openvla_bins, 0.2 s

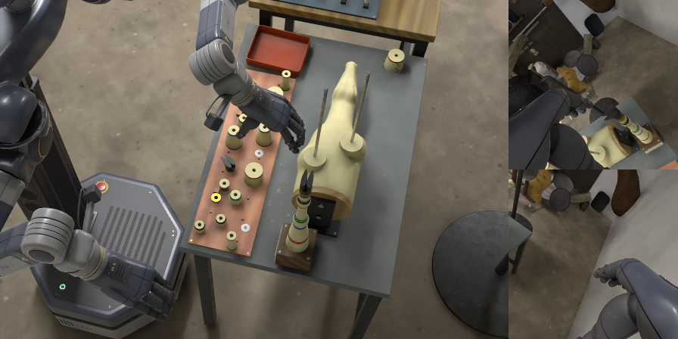R -204 212 1339, -1 47 88, 97 22 -10, 96, tips 15 -12 123, 21 106 124, 4 106 125, -13 107 122, -28 104 102. L 28 -59 1545, -1 47 88, -97 -22 10, 96, tips 15 12 123, 21 -106 124, 4 -106 125, -13 -107 122, -28 -104 102. Base. Camera 1847, 1 -47 -88

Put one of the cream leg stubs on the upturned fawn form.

128 130 128 128 128 128 255 128 128 128 128 128 128 128 128 128 128 128 128 128 128 128 128 130 128 128 128 128 255 128 128 128 128 128 128 128 128 128 128 128 128 128 128 128 128 128 128
